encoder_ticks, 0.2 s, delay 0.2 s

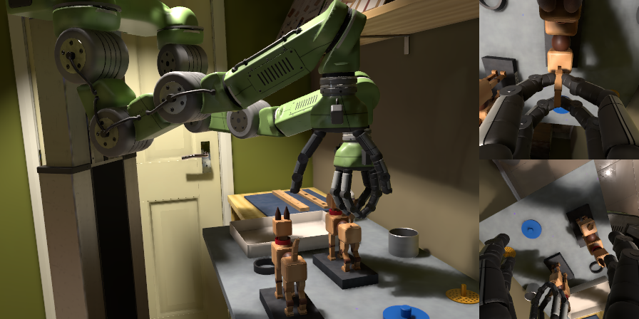R joints 4 22 78 15 116 153 -76, 597 -233 271, 0 0 -100, -99 -14 0, 126, tips 18 -74 147, 18 74 147, -18 74 147, -18 -74 147. L joints -21 29 45 34 136 134 8, 600 -25 166, -1 -9 -100, 82 58 -6, 3, tips 18 8 146, 18 -10 146, -18 -4 146, -18 6 145. Torso joints 671. Base. Camera 710 -972 436, -36 92 -16, 93 36 -5
2091,2301,2930,2219,3363,3788,1179,126,18,-74,147,18,74,147,-18,74,147,-18,-74,147,1808,2379,2557,2430,3590,3570,2142,3,18,8,146,18,-10,146,-18,-4,146,-18,6,145,671,0,0,2048

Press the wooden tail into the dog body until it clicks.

2091,2301,2930,2219,3363,3788,1179,126,18,-74,147,18,74,147,-18,74,147,-18,-74,147,1803,2374,2550,2435,3586,3557,2146,0,18,-21,128,18,30,116,-18,36,114,-18,-33,115,671,0,0,2048
